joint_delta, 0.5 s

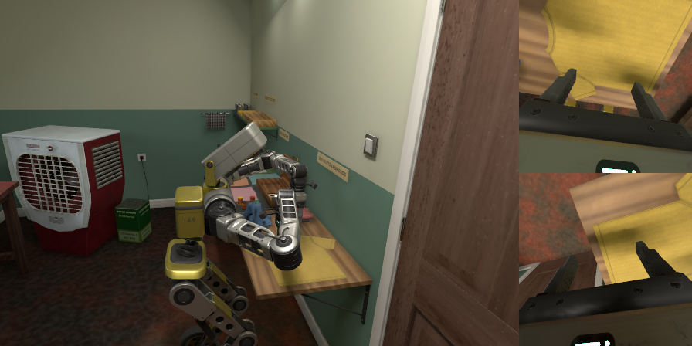R joints 93 60 -75 137 -76 101 -101, 289 -195 916, 0 0 -100, 0 100 0, 93. L joints 106 12 -88 93 -74 94 -99, 397 -13 957, 0 0 -100, 0 -100 0, 89. Torso joints 301. Base. Camera -30 -1246 1570, 19 93 -31, 98 -19 3

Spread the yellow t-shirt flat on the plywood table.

R436518462523411459487483 L474577491731481448650479
